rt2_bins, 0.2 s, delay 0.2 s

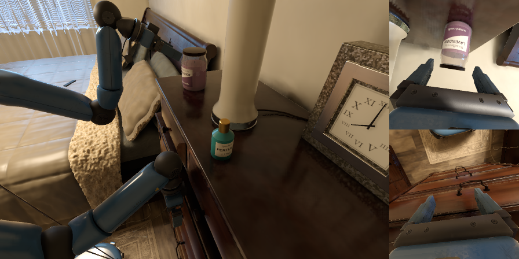R 553 -95 1012, 0 0 -100, 0 100 0, 94. L 670 242 1433, 85 3 -53, -4 100 0, 94. Camera 495 -454 1628, 28 74 -61, 94 -35 1

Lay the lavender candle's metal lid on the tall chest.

0 128 128 128 128 128 128 0 129 128 129 128 129 128 0
